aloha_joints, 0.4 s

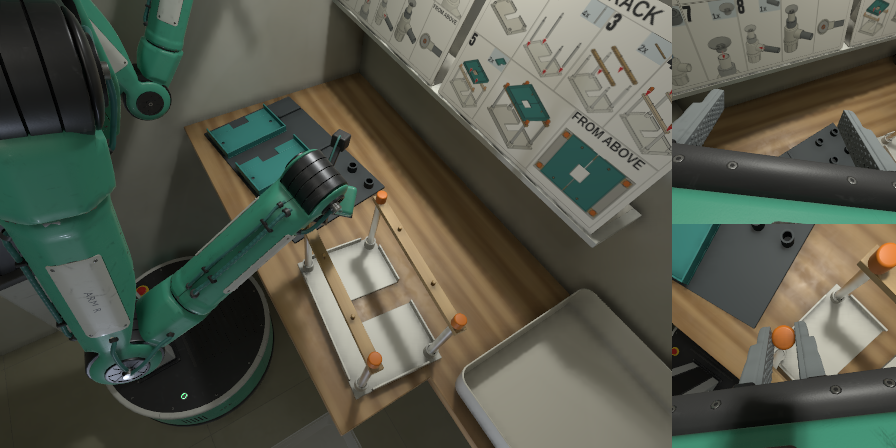R joints -14 9 9 136 32 -100 141, 388 -251 1015, 34 33 -88, 71 -70 1, 21. L joints 15 -4 2 135 25 -93 157, 556 154 1233, 75 -45 -48, -54 -84 -6, 110. Torso joints 848. Base. Camera 137 -609 1610, 34 44 -83, 84 -54 6
[0.258, -0.065, 0.032, 2.349, 0.445, -1.628, 2.745, 1.00, -0.253, 0.150, 0.163, 2.365, 0.562, -1.746, 2.467, 0.19, 0.848, 0.000, 0.000, 0.000]

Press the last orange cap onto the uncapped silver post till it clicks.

[0.259, -0.065, 0.033, 2.348, 0.445, -1.629, 2.745, 1.00, -0.305, 0.344, 0.298, 2.400, 0.854, -1.768, 2.425, 0.00, 0.847, 0.000, 0.000, 0.000]
